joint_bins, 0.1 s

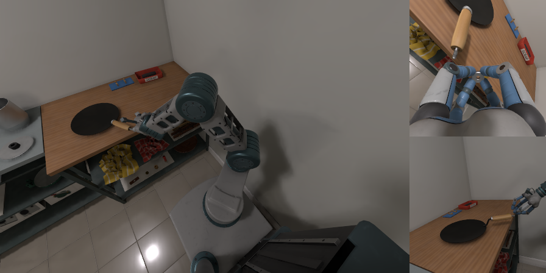R joints 59 -105 30 112 31 -5 116, 624 117 65, 78 9 -62, 16 -99 6, 21, tips 0 -19 157, 20 0 157, 0 20 157, -19 0 157. Torso joints 519. Base. Camera 0 122 662, 49 -32 -81, -55 -83 0

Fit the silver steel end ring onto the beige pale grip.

133 117 138 132 142 107 147 10 128 128 128 128 128 128 128 128 128 128 128 128 128 128 128 128
